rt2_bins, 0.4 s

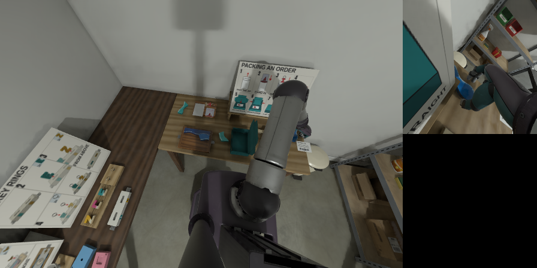R 544 -389 834, 0 0 -100, 13 -99 0, 55, tips 15 11 125, 24 80 125, 6 81 125, -10 40 66, -22 39 60. Base. Camera 7 164 1633, 47 8 -88, 18 -98 0

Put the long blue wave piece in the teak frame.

0 127 127 119 128 129 128 143 128 133 128 128 124 128 128 122 128 128 128 128 128 128 128 128 128 128
